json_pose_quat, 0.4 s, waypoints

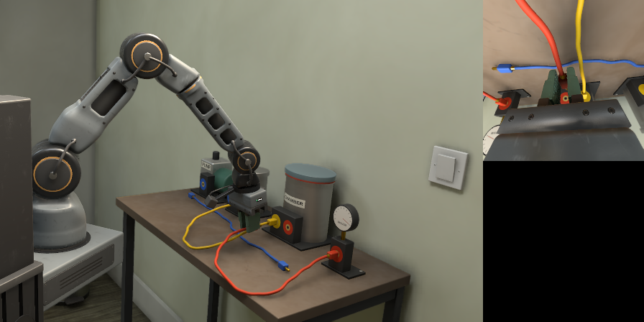R 379 -352 71, 18 -10 -98, 51 86 0, 15. Base. Camera -789 -758 530, 91 35 -23, 37 -93 8
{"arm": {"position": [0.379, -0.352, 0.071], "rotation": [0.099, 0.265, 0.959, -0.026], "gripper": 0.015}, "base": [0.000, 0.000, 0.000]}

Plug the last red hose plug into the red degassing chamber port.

{"arm": {"position": [0.421, -0.384, 0.058], "rotation": [0.102, 0.278, 0.955, -0.030], "gripper": 0.000}}
